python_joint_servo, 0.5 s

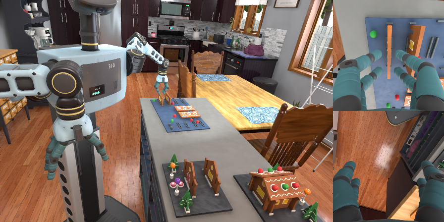R joints -14 102 29 134 -72 92 160, 330 -289 291, 0 0 -100, 36 93 0, 112, tips 19 -66 131, 19 66 131, -19 66 131, -19 -66 131. L joints 69 134 -118 71 -57 57 -29, -64 712 105, -1 0 -100, 66 75 -1, 22, tips 19 19 131, 19 -19 131, -19 -19 131, -19 19 131. Torso joints 780. Base. Camera 728 -538 653, -45 78 -43, 84 53 8
right.servo_j([-0.252, 1.777, 0.514, 2.342, -1.248, 1.613, 2.791])
right.gripper.move(0.112)
right.move_thumb(0.019, -0.066, 0.131)
right.move_index(0.019, 0.066, 0.131)
right.move_middle(-0.019, 0.066, 0.131)
right.move_ring(-0.019, -0.066, 0.131)
left.servo_j([1.201, 2.343, -2.059, 1.233, -1.002, 0.997, -0.501])
left.gripper.move(0.022)
left.move_thumb(0.019, 0.019, 0.131)
left.move_index(0.019, -0.019, 0.131)
left.move_middle(-0.019, -0.019, 0.131)
left.move_ring(-0.019, 0.019, 0.131)
torso.move(0.780)
base.move(0.000, 0.000, 0.000)

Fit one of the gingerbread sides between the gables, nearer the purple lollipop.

left.servo_j([1.287, 2.293, -2.164, 1.179, -0.998, 0.939, -0.517])
